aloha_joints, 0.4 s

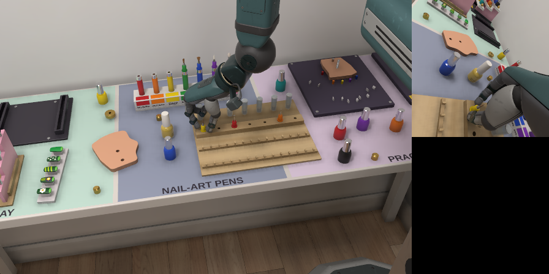R joints -55 72 106 -36 0, 328 413 33, 0 0 -100, 57 82 0, 6, tips 15 32 124, 15 62 126, 7 43 74. Torso joints 825. Base. Camera -391 500 674, 72 -9 -68, -17 -98 -5
[-0.964, 1.264, 1.857, -0.623, 0.001, 0.06, 0.015, 0.032, 0.124, 0.015, 0.062, 0.126, 0.007, 0.043, 0.074, 0.825, 0.000, 0.000, 0.000]

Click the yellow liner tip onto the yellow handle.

[-0.964, 1.265, 1.857, -0.623, 0.001, 0.01, 0.015, 0.037, 0.124, 0.017, 0.054, 0.126, 0.006, 0.044, 0.073, 0.825, 0.000, 0.000, 0.000]
